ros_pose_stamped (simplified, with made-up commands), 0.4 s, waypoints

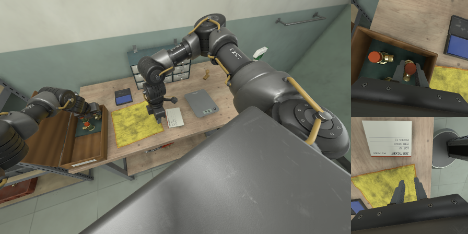R 454 -177 1009, 1 5 -100, -98 19 0, 25. L 744 96 952, 41 -10 -91, -24 -97 0, 25. Base. Camera 108 -42 1558, 46 -33 -83, -59 -81 0
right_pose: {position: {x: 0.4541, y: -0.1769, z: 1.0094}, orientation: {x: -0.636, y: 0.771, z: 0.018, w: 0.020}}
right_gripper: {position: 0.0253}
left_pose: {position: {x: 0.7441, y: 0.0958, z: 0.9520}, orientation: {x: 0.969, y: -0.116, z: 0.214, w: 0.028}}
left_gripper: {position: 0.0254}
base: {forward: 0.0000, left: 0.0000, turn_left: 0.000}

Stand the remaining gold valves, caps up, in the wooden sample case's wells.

right_pose: {position: {x: 0.4549, y: -0.1760, z: 1.0096}, orientation: {x: -0.637, y: 0.771, z: 0.017, w: 0.019}}
left_pose: {position: {x: 0.7441, y: 0.0958, z: 0.9420}, orientation: {x: 0.969, y: -0.116, z: 0.215, w: 0.028}}
left_gripper: {position: 0.0003}
base: {forward: 0.0000, left: 0.0000, turn_left: -0.001}
